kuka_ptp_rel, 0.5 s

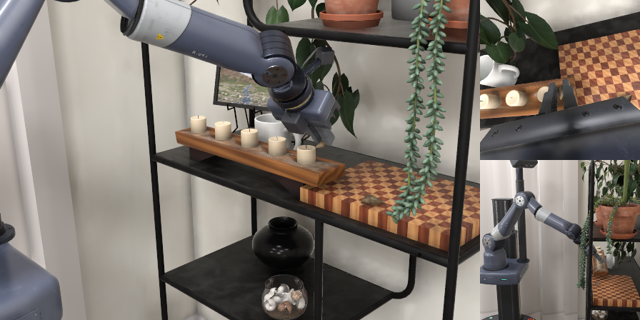R joints -69 48 64 36 34 -53, 239 666 113, -9 68 -73, 99 13 0, 13. Torso joints 406. Camera 945 -189 438, -70 64 -32, 68 73 -3

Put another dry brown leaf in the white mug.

PTP_REL {A1 -8.21, A2 -4.02, A3 5.71, A4 -10.51, A5 -9.46, A6 18.62}
GRIP(12.4)
